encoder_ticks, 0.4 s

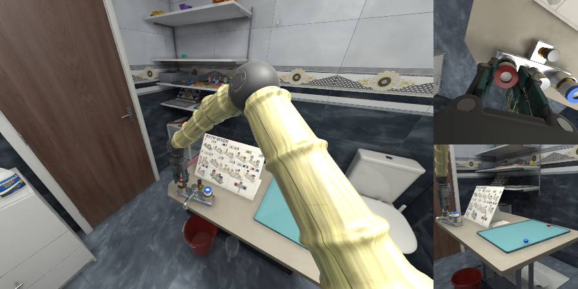R joints 125 -13 35 84 -30 -47 73, 746 199 110, 1 1 -100, -36 -93 -1, 41. Torso joints 630. Base. Camera 140 0 703, 86 0 -51, 0 -100 0
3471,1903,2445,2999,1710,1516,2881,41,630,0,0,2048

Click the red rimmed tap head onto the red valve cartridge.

3462,1897,2439,2996,1709,1523,2882,31,630,0,0,2048
